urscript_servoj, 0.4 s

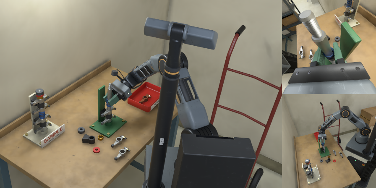R joints -31 43 92 64 81 45, 378 382 156, -61 67 -42, 74 67 -1, 27. Torso joints 538. Base. Camera -984 293 1202, 81 -4 -59, 2 -100 8
servoj([-0.5335, 0.7478, 1.6085, 1.1186, 1.4054, 0.7918])
rq_move(183)
set_torso([0.538])
set_base([0.000, 0.000, 0.0000])

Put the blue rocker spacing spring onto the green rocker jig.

servoj([-0.5349, 0.7984, 1.6026, 1.1251, 1.3823, 0.7518])
rq_move(255)
set_base([0.000, 0.000, -0.0002])
